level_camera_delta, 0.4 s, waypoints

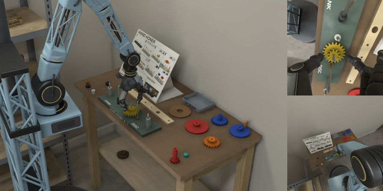R -68 1244 1914, 1 100 1, 72 -1 70, 68, tips 0 -46 175, 30 124 157, 0 45 178, -30 124 157. Base. Camera 1321, 0 53 85, 100 0 0

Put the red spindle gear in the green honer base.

R500494500500500500501t500500500i500500500m500501500r500500500 B500500500
